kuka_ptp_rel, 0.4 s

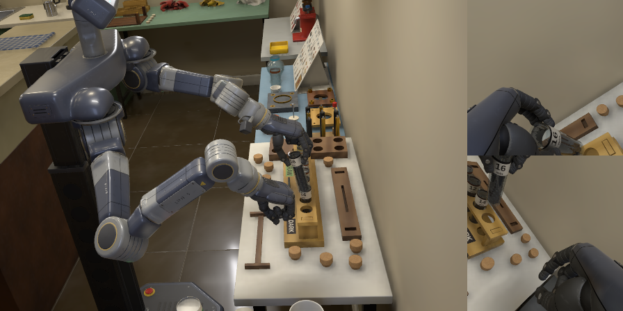R joints 68 64 -51 88 71 -88 -19, 511 -382 217, 0 0 -100, 91 40 0, 0, tips 17 47 121, 21 73 125, 5 33 83, -10 40 66, -21 39 59. L joints -19 82 -66 62 24 -92 69, 566 -168 251, 19 1 -98, -98 -2 -19, 25, tips 15 -26 125, 24 -65 126, 6 -66 126, -10 -42 56, -22 -42 51. Torso joints 592. Base. Camera 553 -1297 929, -11 86 -50, 99 7 -11

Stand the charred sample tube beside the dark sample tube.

R: PTP_REL {A1 0.12, A2 -0.10, A3 0.01, A4 0.01, A5 0.02, A6 0.02, A7 -0.13}
R: GRIP(0.5)
L: PTP_REL {A1 -0.59, A2 -3.93, A3 -3.37, A4 -1.09, A5 -2.44, A6 3.74, A7 3.38}
L: GRIP(9.9)
